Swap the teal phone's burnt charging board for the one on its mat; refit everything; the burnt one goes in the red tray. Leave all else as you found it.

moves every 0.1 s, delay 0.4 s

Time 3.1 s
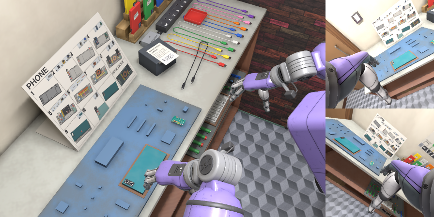C551 R568717429500600500409500541096t515488623i521606624m504606625r487607622e665670433 L505704348500600500591500459096t515512623i521394624m504394625r487393622e521681267

hold
R500498500 L500498500
R500493500e500497502 L501493500e497503504
R501487500e500492503 L501486500e496502507
R501482500e501486502 L500482500e497496507
R500478500e500483501 L500478499e499492507
R500474500500500501500e500480500 L500474500500500501500e499490508
R500475500e501479499 L500476500e500488506
R500477500e500478499 L500476500e501485505
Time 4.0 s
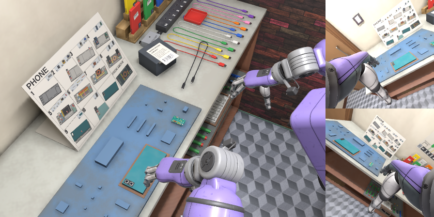C551 R569713429500600500409500541096t515488623i521606624m504606625r487607622e665669433 L505699348500600500591500459096t515512623i521394624m504394625r487393622e520681268

R500479500e499480500 L500479500e501486504
R500479500e500480500 L500480500e501486504
R500479500e500479499 L500479500e501485503
R500479500e500479499 L500478500e502484503
R500481500e500480500 L500481500e502485503
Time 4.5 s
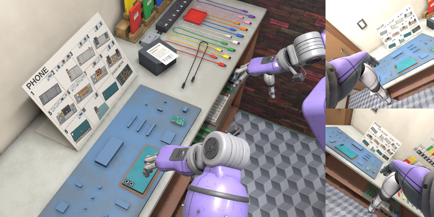C551 R569699429499600500409499541096t515488623i521606624m504606625r487607622e666658433 L505685348499600500591501459096t515512623i521394624m504394625r487393622e520675272

R500479500e500478499 L500480501e502485503
R500478500e500478499 L500479500e502485504
R500478500e500478499 L500478500e502484503
R500481500e500478499 L500481500e502485503
R500482500e500478499 L500482500e502487503
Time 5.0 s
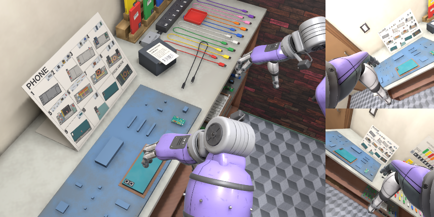C551 R569689429499600500409499541096t515488623i521606624m504606625r487607622e666646433 L505675348499600500591501459096t515512623i521394624m504394625r487393622e521667274

R500482500e500477499 L500482500e503488504
R499487500e499478500 L500488500e503490502
R499493500500500499500e498485501 L499494501e502497503
R499499500 L499500501500500499500e500505505
hold
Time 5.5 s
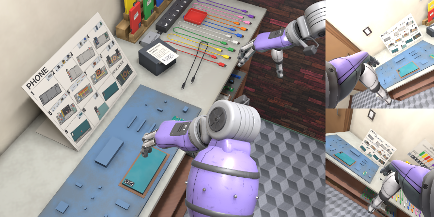C551 R569676429499600500409499541096t515488623i521606624m504606625r487607622e666634432 L505663348499600500591501459096t515512623i521394624m504394625r487393622e522658276

hold
R501498500
hold
B501500500
B509500499
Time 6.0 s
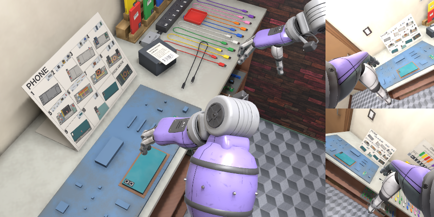C551 R568675429500600500409500541096t515488623i521606624m504606625r487607622e665628432 L505661348500600500591500459096t515512623i521394624m504394625r487393622e523658277

B521501497
B534501496
B545501495
B553501493
B558501492
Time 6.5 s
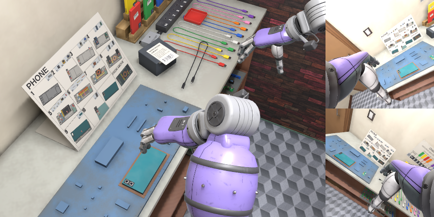C551 R568674430500600500409500541096t515488623i521606624m504606625r487607622e664628433 L504660348500600500591500459096t515512623i521394624m504394625r487393622e522657278

B563501492
B563502493
B560502493
B554501493
B546501494
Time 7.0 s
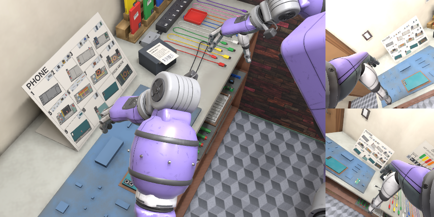C551 R547674441500600500410500543096t515488623i521606624m504606625r487607622e644628442 L482661362500600500590500457096t515512623i521394624m504394625r487393622e498657291

B535501495
B524501497
B511500499
hold
hold
